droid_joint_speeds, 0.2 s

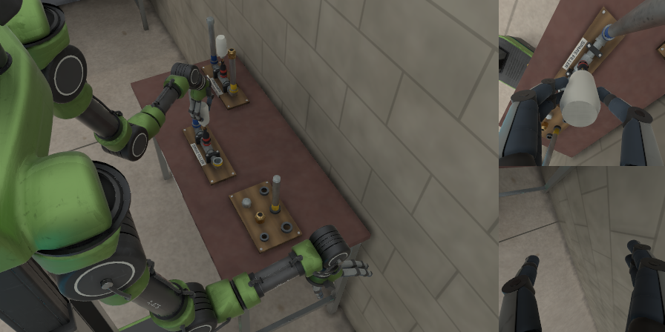R joints 0 8 92 0 -106 9, 582 -236 1008, 55 -11 -83, 82 -13 56, 126, tips 0 -75 146, 12 74 147, -12 74 147. L joints 41 16 76 7 -54 169, 498 577 970, -2 -2 -100, 84 54 -3, 39, tips 0 29 146, 12 -28 147, -12 -27 147. Torso joints 831. Base. Camera 154 -593 2129, 26 58 -78, 90 -43 -1

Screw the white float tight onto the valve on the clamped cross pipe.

[0.00, 0.00, 0.00, 0.00, 0.00, 0.00, 0.00, 0.000, 0.000, 0.000, 0.000, 0.000, 0.000, 0.000, 0.000, 0.000, 0.13, 0.07, -0.11, 0.89, -0.27, -1.58, 0.82, 0.000, -0.043, -0.009, 0.000, 0.035, -0.005, 0.000, 0.028, -0.004, 0.000, 0.000, 0.000, 0.00]
